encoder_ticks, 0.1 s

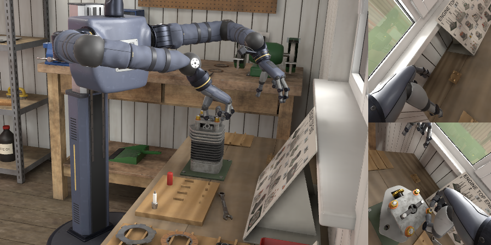R joints 97 29 -102 98 80 -46 25, 552 3 173, 0 0 -100, 63 78 0, 10, tips 17 29 106, 18 65 108, 7 44 74, -10 40 66, -22 39 59. L joints 104 70 -104 109 70 -59 43, 555 331 208, -1 0 -100, -100 4 1, 94, tips 15 8 124, 24 -101 125, 6 -101 125, -10 -41 66, -21 -39 60. Torso joints 639. Base. Camera 1395 -1182 608, -61 74 -29, 76 65 4
3149,2375,889,3167,2957,1528,2328,10,17,29,106,18,65,108,7,44,74,-10,40,66,-22,39,59,3237,2845,863,3292,2848,1374,2543,94,15,8,124,24,-101,125,6,-101,125,-10,-41,66,-21,-39,60,639,0,0,2048

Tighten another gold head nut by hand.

3149,2375,890,3167,2957,1528,2327,9,17,31,106,18,63,108,7,44,74,-10,40,66,-21,39,58,3237,2845,863,3292,2848,1374,2543,94,15,7,124,24,-101,125,6,-101,125,-10,-41,66,-21,-39,59,639,0,0,2048
